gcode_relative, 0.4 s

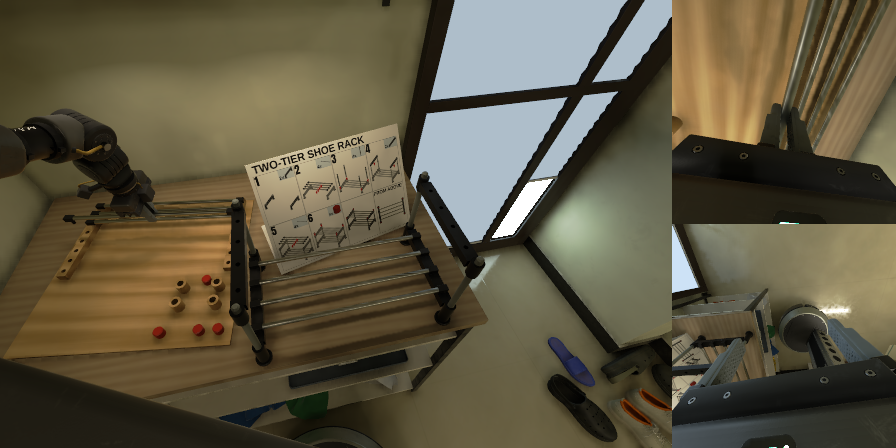R 383 -419 394, 0 0 -100, -84 -54 0, 110. L 552 628 101, 15 4 -99, 95 28 15, 10. Head 13 49. Camera 126 17 704, 64 14 -76, 22 -98 0

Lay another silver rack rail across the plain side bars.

T2 G91 G1 X-32.3 Y-45.8 Z75.9 A0.0 B0.0 C0.0 S0.0
